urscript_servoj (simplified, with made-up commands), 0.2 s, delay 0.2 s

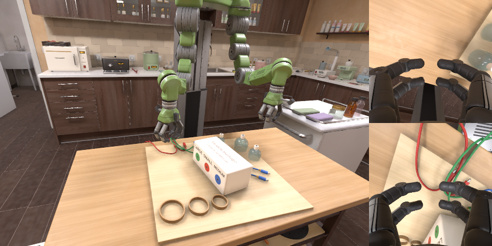R joints 47 -11 34 84 131 134 -15, 346 -471 71, 4 -1 -100, -16 99 -2, 28, tips 18 -22 131, 18 22 130, -18 22 131, -18 -22 130. L joints -24 28 2 83 120 148 -126, 529 -3 127, 0 0 -100, 0 -100 0, 20, tips 18 18 130, 18 -18 130, -18 -18 130, -18 18 130. Torso joints 844. Base. Camera 947 -859 479, -72 56 -41, 60 80 5
right: servoj([0.8134, -0.1851, 0.5926, 1.4739, 2.2941, 2.3403, -0.2666])
right: rq_move(199)
right: set_thumb([0.018, -0.022, 0.131])
right: set_index([0.018, 0.022, 0.130])
right: set_middle([-0.018, 0.022, 0.131])
right: set_ring([-0.018, -0.022, 0.130])
left: servoj([-0.4198, 0.4919, 0.0338, 1.4438, 2.0883, 2.5876, -2.2044])
left: rq_move(215)
left: set_thumb([0.018, 0.018, 0.130])
left: set_index([0.018, -0.018, 0.130])
left: set_middle([-0.018, -0.018, 0.130])
left: set_ring([-0.018, 0.018, 0.130])
set_torso([0.844])
set_base([0.000, 0.000, 0.0000])

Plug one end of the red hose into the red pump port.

right: servoj([0.8928, -0.1052, 0.5354, 1.3701, 2.3294, 2.2565, -0.3388])
right: set_middle([-0.018, 0.021, 0.130])
left: servoj([-0.4184, 0.4900, 0.0348, 1.4455, 2.0870, 2.5893, -2.2072])
left: set_index([0.018, -0.018, 0.131])
left: set_middle([-0.018, -0.018, 0.131])
left: set_ring([-0.018, 0.018, 0.131])
set_base([0.000, 0.000, -0.0002])
